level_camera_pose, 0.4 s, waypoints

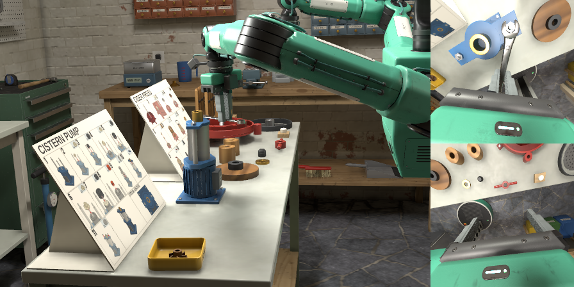R 253 199 2113, 0 100 0, 18 0 98, 110. L 14 293 1582, 4 100 0, 73 -3 68, 12. Base. Camera 521, -1 23 97, 100 4 0
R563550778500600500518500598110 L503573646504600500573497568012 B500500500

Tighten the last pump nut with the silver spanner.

L493573639501600497592500538000
